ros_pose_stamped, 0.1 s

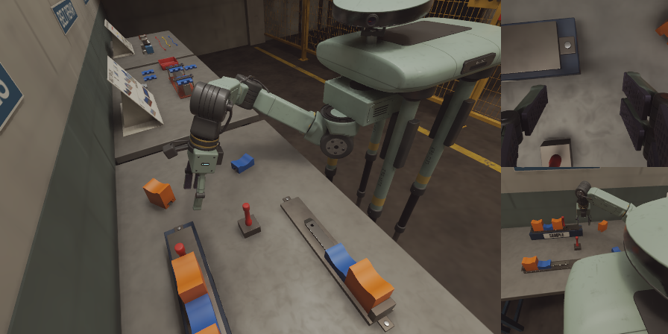R 753 96 148, 35 -3 -94, -9 -100 -1, 70. Base. Camera 766 583 598, -25 -73 -64, -91 40 -9
pose: {position: {x: 0.7526, y: 0.0961, z: 0.1483}, orientation: {x: 0.983, y: -0.043, z: 0.179, w: 0.005}}
gripper: {position: 0.0695}
base: {forward: 0.0000, left: 0.0000, turn_left: 0.000}

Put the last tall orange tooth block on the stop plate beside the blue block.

pose: {position: {x: 0.7831, y: 0.0485, z: 0.1482}, orientation: {x: 0.972, y: -0.149, z: 0.178, w: 0.029}}
base: {forward: 0.0000, left: -0.0001, turn_left: 0.000}
